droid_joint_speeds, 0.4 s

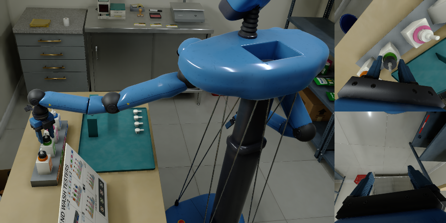R joints -4 -60 143 -3 -52 6, 211 -215 18, 52 0 -85, 0 100 0, 94. L joints 69 60 40 0 -102 133, 313 820 148, 0 -2 -100, 37 -93 2, 45. Torso joints 683. Base. Camera -945 868 1160, 72 -39 -58, -43 -90 7

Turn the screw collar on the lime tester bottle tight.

[-0.01, 0.00, 0.00, 0.00, 0.00, 0.01, 0.00, 0.00, -0.01, 0.01, 0.00, 0.00, -0.13, 0.76, 0.000, 0.000, 0.000, 0.000]
